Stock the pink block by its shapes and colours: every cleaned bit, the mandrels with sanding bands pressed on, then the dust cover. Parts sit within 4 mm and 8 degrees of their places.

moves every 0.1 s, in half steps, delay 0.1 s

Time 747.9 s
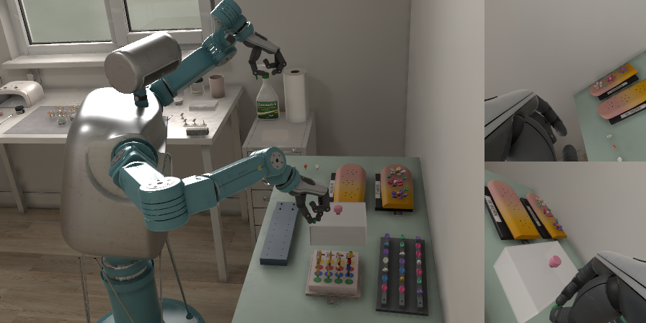C527 R533696548505600503595494531000t515537624i516557626m507544571e448647496 L510635655500600500400500491007t518469606i518437608m507457574e472627713

R535500394498464500500
R535500396498470500500
R537498397498480498500
R534500400498490498500
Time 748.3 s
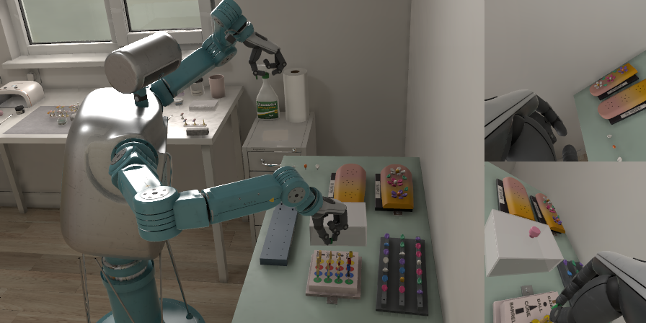C527 R540696528505600504586494551000t515537624i516557626m507544571e448648495 L510635655500600500400500491007t518469606i518437608m507457574e472627713

R531502410
R523506433
R514510458
R506512479
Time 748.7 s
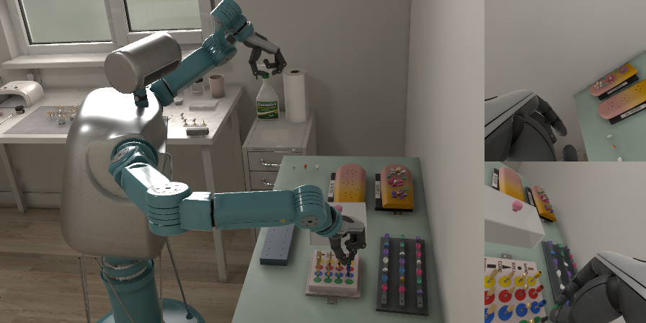C527 R546696509505600504584494554000t515537624i516557626m507544571e455648498 L510635655500600500400500491007t518469606i518437608m507457574e472627713

R503508492
hold
hold
R500500500500498500500
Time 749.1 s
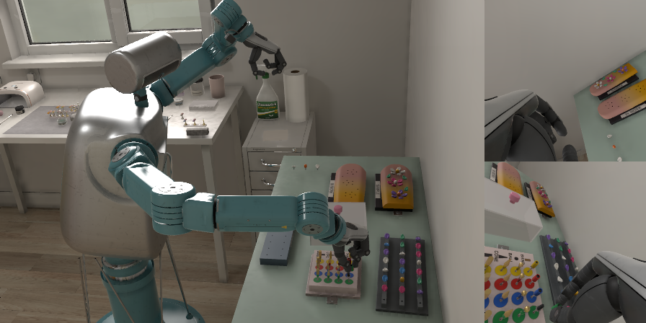C527 R547698507505600503584494554000t515537624i516557626m507544571e455648499 L510635655500600500400500491007t518469606i518437608m507457574e472627712

hold
hold
R500500502
R496502504
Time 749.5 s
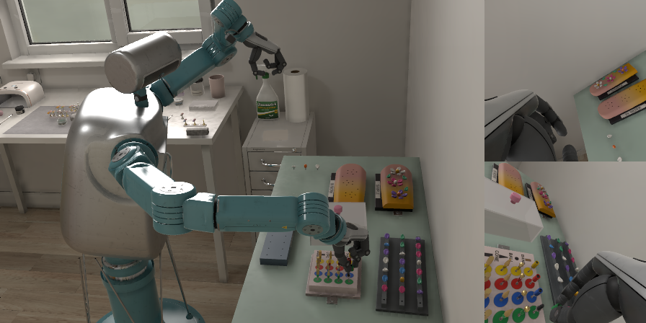C527 R547698507505600503583494555000t515537624i516557626m507544571e456648499 L510635655500600500400500491007t518469606i518437608m507457574e472627712

R495504507
R493504509
R493504509
R495506509
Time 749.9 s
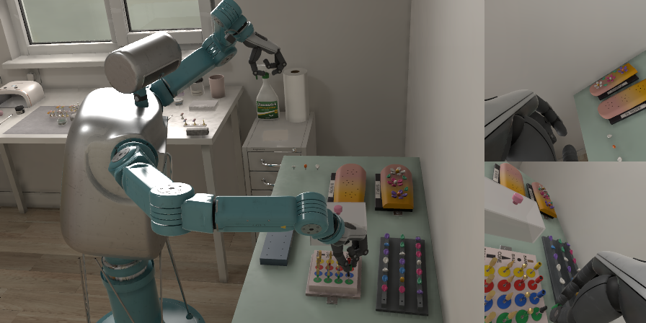C527 R546698508505600503583494555000t515537624i516557626m507544571e454648498 L510635655500600500400500491007t518469606i518437608m507457574e472627712

R497508506
R498508504
R500508502
R502506502
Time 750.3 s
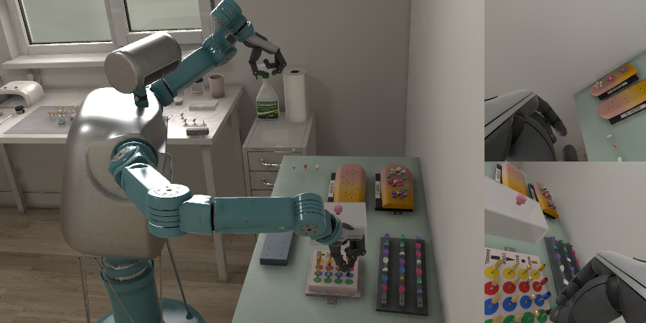C527 R545700509505600503583494555000t515537624i516557626m507544571e454649498 L510635655500600500400500491007t518469606i518437608m507457574e472627712

R504506502
R502506500
R500506500
hold
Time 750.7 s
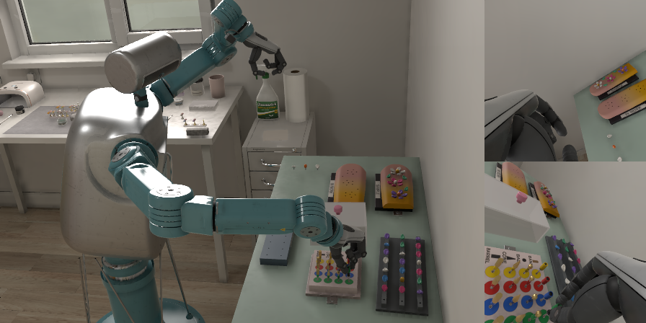C527 R545701510505600503583494555000t515537624i516557626m507544571e454649498 L510635655500600500400500491007t518469606i518437608m507457574e472627712

hold
hold
R500504500
R500508500
R500508500t500501500i500499500
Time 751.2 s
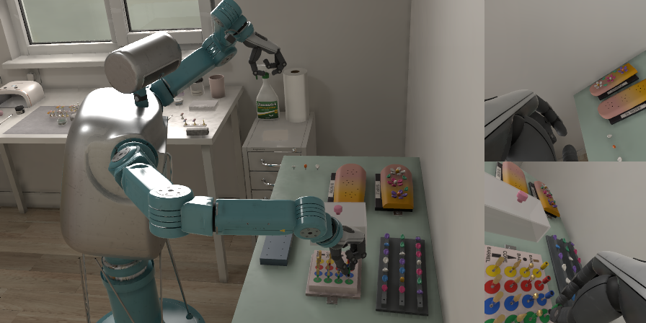C527 R545702510505600503583494555000t515537624i516557626m507544571e454649498 L510635655500600500400500491007t518469606i518437608m507457574e472627712

R500506500t500499500i500501500
Rt500498500i500501500
Rt500498500i500502500
Rt500497500i499503500
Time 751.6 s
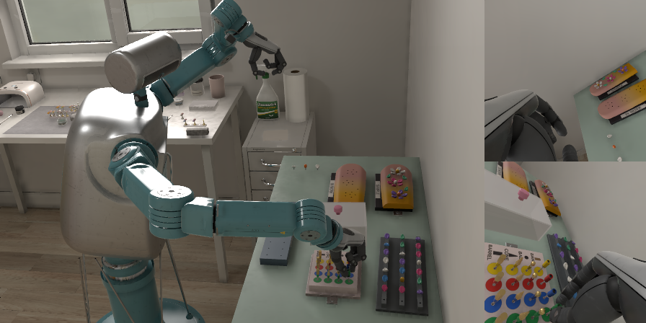C527 R545703510505600503583494555000t515536625i516558626m507544571e454649498 L510635655500600500400500491007t518469606i518437608m507457574e472627712

Ri499504500m500500501
Rm500500502
R502496500
R502488500
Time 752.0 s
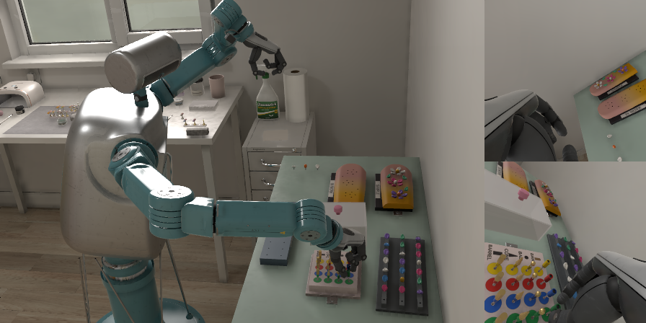C527 R545703510505600503583494555005t515533625i515561626m507544573e454649498 L510635655500600500400500491007t518469606i518437608m507457574e472627712

R504474500m500500501
R506464499t500502500i500497500
R506464499t501506500i501493500
R504472500
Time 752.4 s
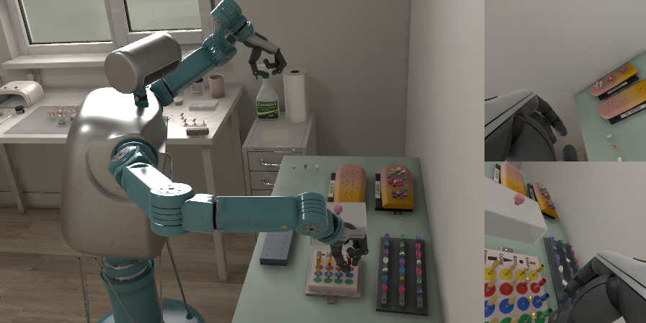C527 R546698510505600503583494555005t515533625i515561626m507544574e455648498 L510635655500600500400500491007t518469606i518437608m507457574e472627712

R504482500t500506500i501493500
R502492502t500505500i501494499
hold
R500500500t500505498i501494498m500500499
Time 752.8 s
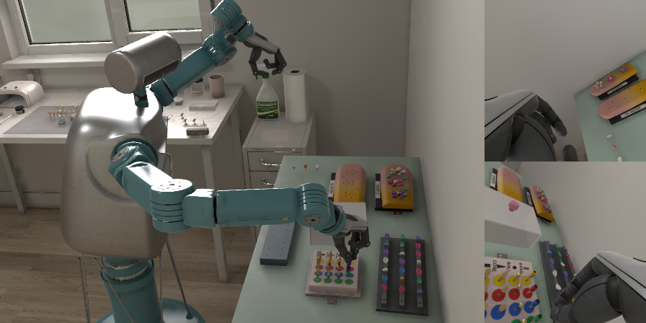C527 R547694510505600503583494555000t515540625i516553626m507544574e455646499 L510635655500600500400500491007t518469606i518437608m507457574e472627712

Rt500507498i501493498m500500497
Rt501504498i501495498
Rm500500497
R496506500t501504498i501495498m500500497
R492516501t500505499
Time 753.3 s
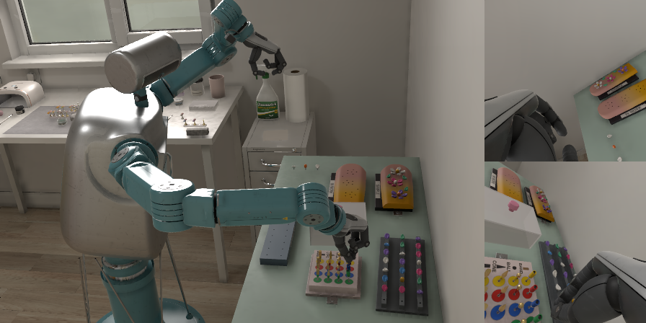C527 R547694510505600503583494555000t515540624i517551625m507544571e455647499 L510635655500600500400500491007t518469606i518437608m507457574e472627712

R492526501
R494530501t500504499
R498524500
R500514500i500496499
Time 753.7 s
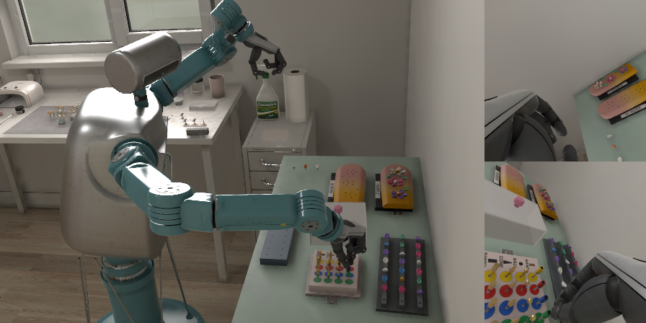C527 R546699510505600503583494555000t515541625i517552625m507544569e454648498 L510635655500600500400500491007t518469606i518437608m507457574e472627712

R500506500
Ri501496499
hold
hold
R500502500
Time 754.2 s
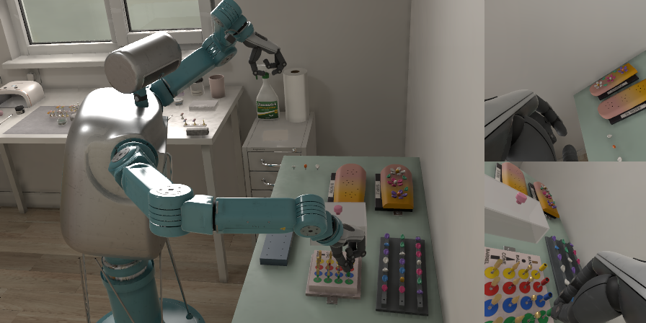C527 R546701510505600503583494555000t515540624i517552626m507544569e454649498 L510635655500600500400500491007t518469606i518437608m507457574e472627712

R500506500
R500510500
R500510500
R500512500t501506498i501493498m500500498
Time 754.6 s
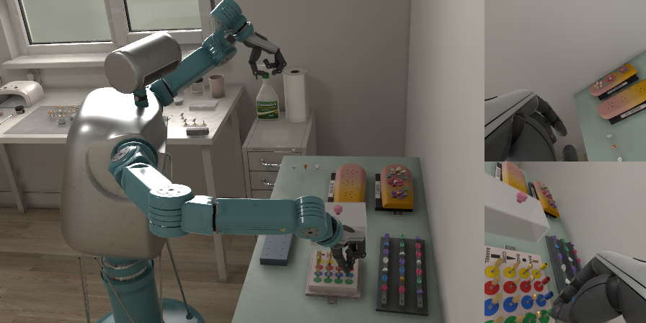C527 R546702510505600503583494555000t515541624i517552626m507544569e454649498 L510635655500600500400500491007t518469606i518437608m507457574e472627712

R500516500500500502500m500500497
R500518498t501506498i501492497
R502502500500500500500m500500498
R500500500t501506498
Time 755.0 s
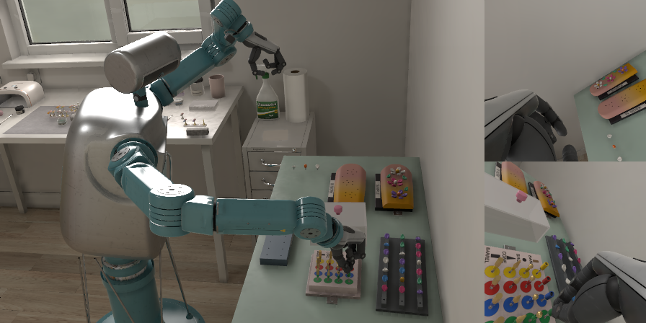C527 R546702510505600503583494555000t515541624i518552626m507544566e454649498 L510635655500600500400500491007t518469606i518437608m507457574e472627712

hold
hold
Rm500500499
hold
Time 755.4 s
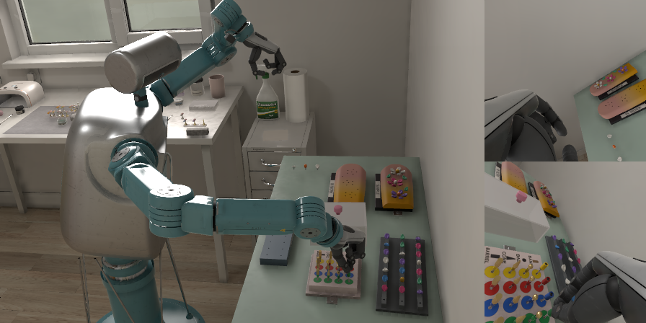C527 R546702510506600503583493555000t515541624i517551626m507544565e454649498 L510635655500600500400500491007t518469606i518437608m507457574e472627713

hold
R498496502500500502500
R499488508
R502488518
R505496526
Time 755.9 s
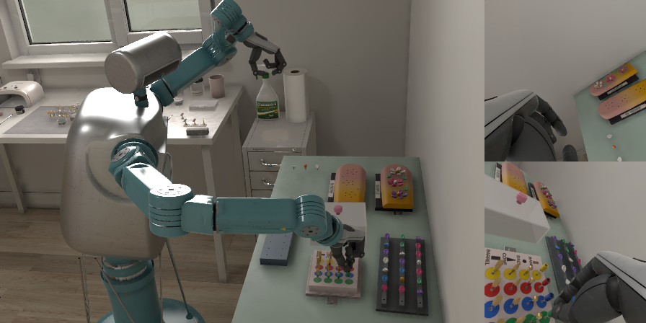C527 R546701511505600504583494555000t515541624i517551625m507544564e454648498 L510635655500600500400500491007t518469606i518437608m507457574e472627712

R504504522
R501506512500500502500
R500504504
R500502500
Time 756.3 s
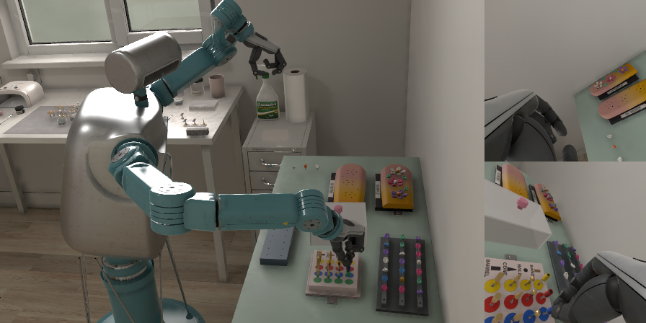C527 R546701515504600503583495555000t515541624i517551625m507544564e455648499 L510635655500600500400500491007t518469606i518437608m507457574e472627712

Ri500493498
Rt501503499i500496499m500500501
Rm500500502
R500502500m500500503
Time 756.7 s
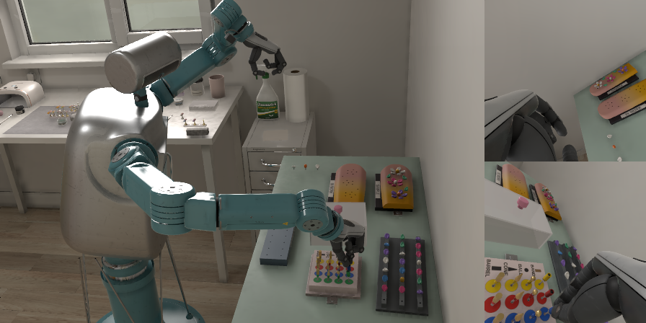C527 R546701515504600503583495555000t515541624i517552626m507544564e455648498 L510635655500600500400500491007t518469606i518437608m507457574e472627712

R500506500
R500510500
R500512500i501497499
R500516500t501507498i501494498
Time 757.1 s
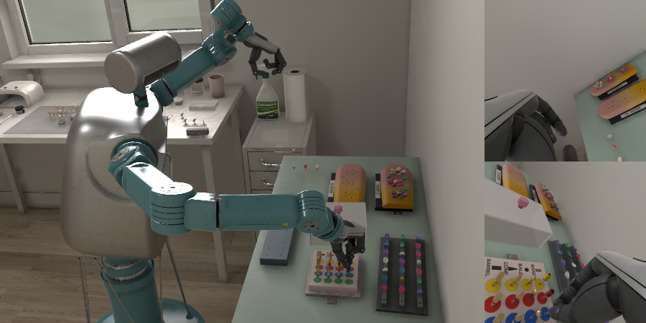C527 R546702515504600504583494555000t515541624i517549625m507544567e455648499 L510635655500600500400500491007t518469606i518437608m507457574e472627712

R498520498m500500499
R498520498m500500498
R500500498500500500500t501506498
Ri500496498m500500498
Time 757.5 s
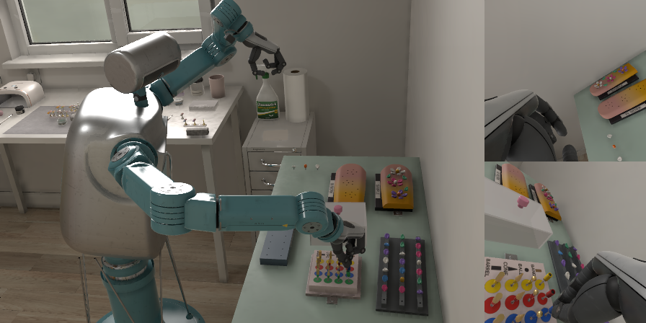C527 R546702515505600504583494555000t515542624i518548625m507544566e455648499 L510635656500600500400500491007t518469606i518437608m507457574e472627713

hold
hold
hold
Rt503508498
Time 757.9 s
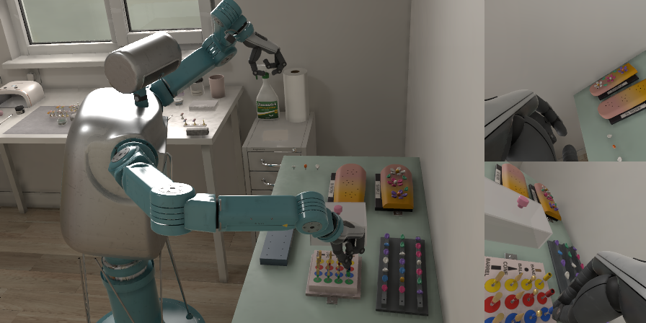C527 R546702515505600504583494555000t512539624i517548624m507544565e455648498 L510635655500600500400500491007t518469606i518437608m507457574e472627712

R498500500498500502500
R499492506
R502486516
R507488525t503506499i500501500m500500502
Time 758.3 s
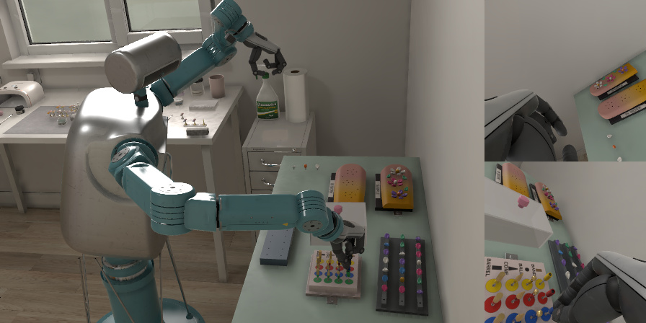C527 R546702515504600503584495555000t512539624i517547624m507544565e455648498 L510635655500600500400500491007t518469606i518437608m507457574e472627712

R507498529500498500500m500500504
R504506522m500500506
R503508510t503505500i499502501m500500505
Rt503504500m499500505
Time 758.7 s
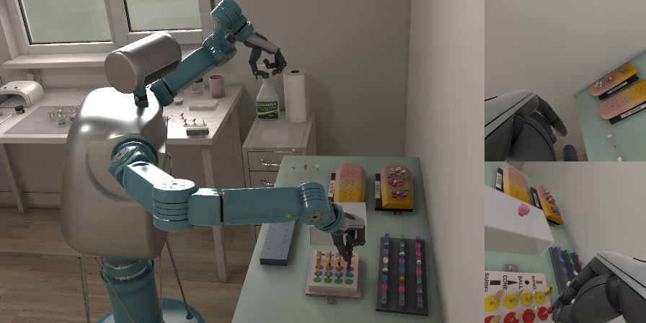C527 R547701521504600503583495555000t512539625i517549625m507544569e456647499 L510635655500600500400500491007t518469606i518437608m507457574e472627712

hold
Rt503505499i500499500
Rt503506498i501497499
Rt503507498i501495499m500500499
